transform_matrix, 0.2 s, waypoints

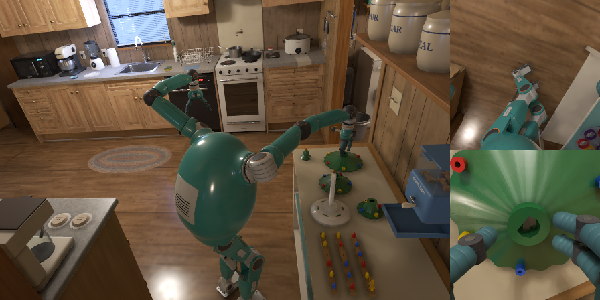R 673 -237 86, -1 1 -100, 97 22 -1, 50, tips 0 -34 146, 12 33 147, -12 33 147. L 237 525 270, 0 0 -100, 89 -46 0, 126, tips 0 75 145, 12 -74 147, -12 -74 147. Base. Camera -594 -950 1000, 48 71 -53, 78 -61 -12
right matrix: -0.224 0.975 -0.007 0.673 0.975 0.224 0.006 -0.237 0.008 -0.005 -1.000 0.086; gripper: 0.050; thumb: 0.000 -0.034 0.146; index: 0.012 0.033 0.147; middle: -0.012 0.033 0.147
left matrix: 0.456 0.890 -0.003 0.237 0.890 -0.456 0.001 0.525 0.000 -0.003 -1.000 0.270; gripper: 0.126; thumb: 0.000 0.075 0.145; index: 0.012 -0.074 0.147; middle: -0.012 -0.074 0.147
base: 0.000 0.000 0.000

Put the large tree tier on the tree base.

right matrix: -0.222 0.975 -0.006 0.674 0.975 0.222 0.008 -0.236 0.009 -0.004 -1.000 0.075; gripper: 0.041; thumb: 0.000 -0.029 0.146; index: 0.012 0.028 0.147; middle: -0.012 0.028 0.147
